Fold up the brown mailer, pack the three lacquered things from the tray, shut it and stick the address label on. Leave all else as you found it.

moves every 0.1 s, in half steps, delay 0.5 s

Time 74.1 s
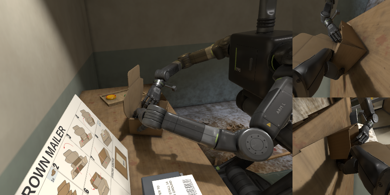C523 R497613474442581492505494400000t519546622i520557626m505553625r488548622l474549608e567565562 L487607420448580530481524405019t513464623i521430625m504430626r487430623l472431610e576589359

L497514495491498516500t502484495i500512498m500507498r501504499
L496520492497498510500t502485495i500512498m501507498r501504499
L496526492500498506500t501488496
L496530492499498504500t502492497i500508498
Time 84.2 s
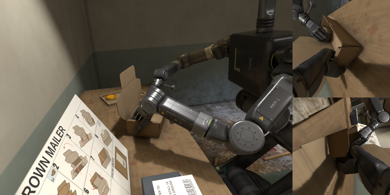C523 R496612473443582493506495400000t519546622i519557626m503553625r488549622l473551608e566565562 L485609418443582502477486404014t515461624i521430625m504434626r488437622l473438609e569583360

L501496498530498493500
L499496496532500493500
L499496496532500491500
L499496496532498491500
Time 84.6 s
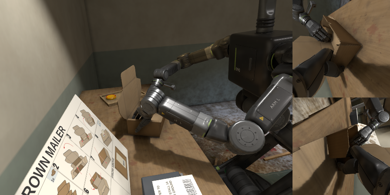C523 R496612474443582493505495400000t519546622i519557626m503553625r488548622l473551608e566565562 L485609418445583506477491403004t515456622i520437624m504437625r488438621l473436609e569584360

L500494494532498491500
L500496494532498493500t506473486i500509497r500510496
L499494496522498496500
Li500507498m500510496l499506499
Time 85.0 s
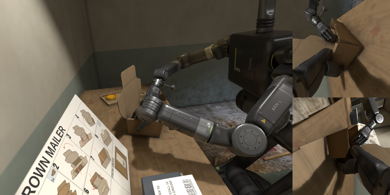C523 R496612474443582493505495400000t519546622i519557626m503552625r488548622l473551608e566565562 L485608418449583522476511403003t514456622i521438624m504437625r488435622l473433609e571586361

hold
Lt509471485m500509496r501511496
L501496498506498500500
Rt497527485i500476489m502488493r500496498 L502496501499498502500
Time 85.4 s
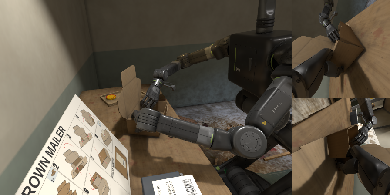C523 R495612473443582493506495400000t519546622i519557626m503553625r488549622l473551608e566565562 L485608418453581536477528407004t513457623i521439623m504437625r487434622l474428610e572588362

L503498503490496505500
L505502506481496507500
Rm501489494r501497499 L504504508477496507500
L504504508474496509500t508473485l499505499
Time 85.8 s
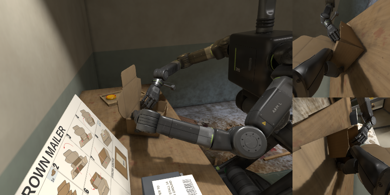C523 R495612473443582493506495400000t519546622i519557626m503553625r488549622l473551608e566565562 L485608418453581535478528407004t513457623i521439623m504437626r488434623l473428609e572588362

L504506508474498509500l499504500
L505506506472498508500l499503500
L505506506472500508500i499508497l500501500
L503504503480500510500t503485494i499504499m500504499r500503499
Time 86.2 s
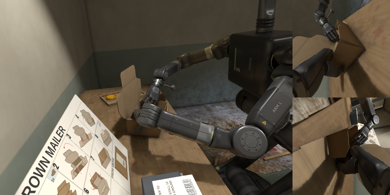C523 R495612473443582493505495400000t519546622i520557626m504553625r487548622l473551608e566565562 L485609418449583523478513403004t514457623i521439624m504437625r488435622l473432609e572587361

L502502501498500514500t499500500i500501500m500499500r500499501l500499500
L501500496511500518500t499501500i501500500r500497501l500498500
L502498492516500522500t499501499i501499500m500498500r500496500l500497500
L501498490516502522500t500501499i500498500m500497500r500496500l500497500
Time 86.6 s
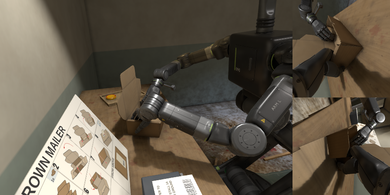C523 R495612474443582493505495400000t519545622i520557626m505553625r488549622l473551608e566565562 L485610418444583506479493403004t516457623i521438624m504438625r488438621l472436609e570585360

L501498490516502522500t500502500i500498500l500497500
L500500494513500519500m500498500r500501500l500499500
L499506496508500513500t500501500r500501500l500502500
L499514496504500508500l500502500
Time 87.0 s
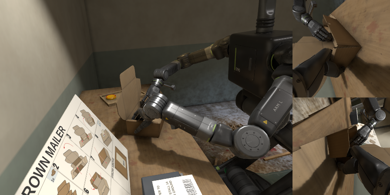C523 R495612474443582493505495400000t519546622i520557626m505553625r488549622l473551608e566565562 L484609418435575509479494402008t515459623i522437624m504436625r488436622l472434609e575588358

L502522494500500506500m500501500r500501500
L502528492500500508500i499501499
L500534492500502508500r500502499
L500536492500502508500i499502499
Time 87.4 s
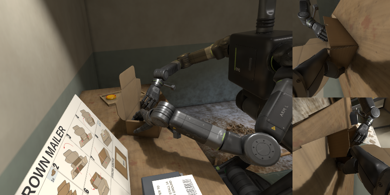C523 R496612474443582493505495400000t519546622i520557626m505553625r488549622l473551608e566565562 L484609418426565516479500402013t515461623i522433624m504433625r488434622l473433609e580592357

L500538492i500502500
hold
hold
L501528496494504500500t500507502i500496502m500503500r500501500l500502501
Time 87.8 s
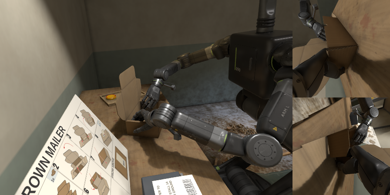C523 R496612474442581493505495400000t519546622i520557626m505553625r488549623l473551608e566565562 L484609418424564516480500402013t515461623i521434624m504433625r488434622l473433609e581593357

L500520500485504489500t500503501i500498501m500501500r500501500
L499510504482502484500t501492498i500503500m501503499
L498498506483500482500t502481493i500510498m501505498r500502499
Rm500490494r500497498 L500486508483500480500t502481492i500510497m500506498r500502499
L501480509484500478500t501488495i500506498r500501500l500501500
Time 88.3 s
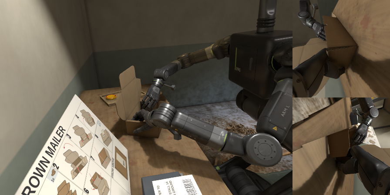C523 R496612474442581493505495400000t519546622i520557626m505553625r488549623l473551608e566565562 L484609418427566514480499402014t515463623i521433625m504434625r488435621l473434609e580592357

L503484509488500484500t500497499i499500500m500501500r500499501l500502500
Lt500498499
Lt500498499i500499500
Lt500493498i500501500r500501500
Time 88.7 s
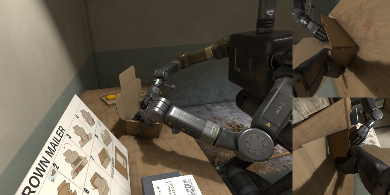C523 R496612473443582493505495400000t519545622i520557626m505553625r488549622l473551608e566565562 L484611418436577506479490403006t516458622i521437624m504437624r488436621l473435610e572587359

Lt502481492i500507498m500504499r500503499
Lt503470484i500514495m500507497r500504499
Lt503470483m500507497r500504499
Lt503471484i499513495m500508497l500501500
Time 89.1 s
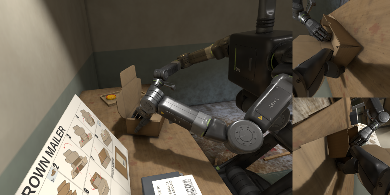C523 R496612474443582493505495400000t519546622i520557626m504553625r487548621l473551608e566565562 L485609419443582501478486404009t516461623i520436624m504437624r488436622l473437610e569583361

L501498503511500497500r500503499
L502498501523500495500
L501496498530500493500
L501496498532500491500
